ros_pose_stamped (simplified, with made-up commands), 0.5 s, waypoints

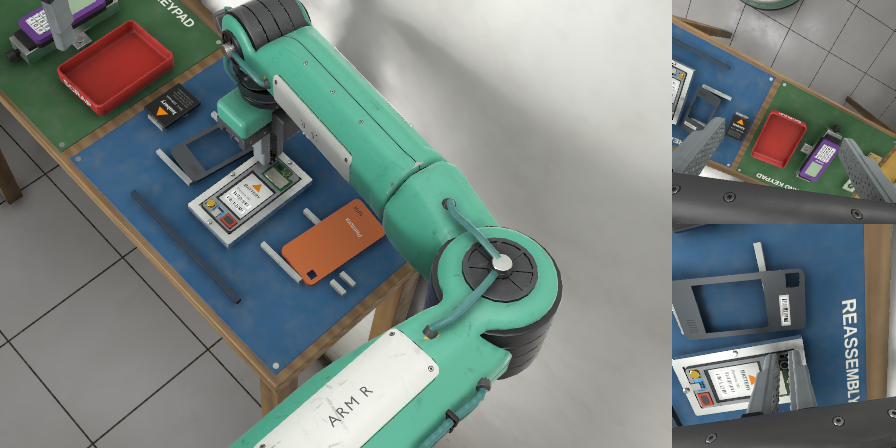R 636 -59 33, 0 0 -100, 95 -30 0, 10. L 532 176 232, 0 0 -100, 0 100 0, 110. Camera 122 -379 919, 46 19 -87, 48 -87 6
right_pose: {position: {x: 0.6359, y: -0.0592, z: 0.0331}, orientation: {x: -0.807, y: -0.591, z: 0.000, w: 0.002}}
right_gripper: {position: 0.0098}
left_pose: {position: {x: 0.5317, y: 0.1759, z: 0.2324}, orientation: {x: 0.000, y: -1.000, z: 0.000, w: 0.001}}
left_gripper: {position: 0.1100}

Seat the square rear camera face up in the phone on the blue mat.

right_pose: {position: {x: 0.6366, y: -0.0600, z: 0.0263}, orientation: {x: -0.807, y: -0.591, z: 0.000, w: 0.002}}
right_gripper: {position: 0.0074}
left_pose: {position: {x: 0.5319, y: 0.1760, z: 0.2322}, orientation: {x: 0.000, y: -1.000, z: 0.000, w: 0.001}}
